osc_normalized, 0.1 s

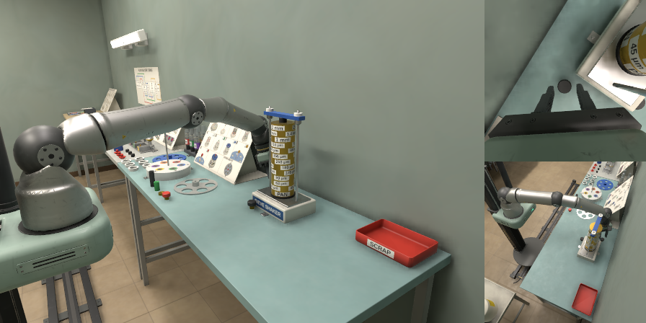R 782 135 57, 18 -21 -96, -77 -63 0, 44. Base. Camera 44 -810 500, 51 81 -29, 84 -54 -3

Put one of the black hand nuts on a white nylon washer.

[0.005, -0.001, -0.020, 0.000, 0.000, 0.000, 0.20, 0.000, 0.000, 0.000]
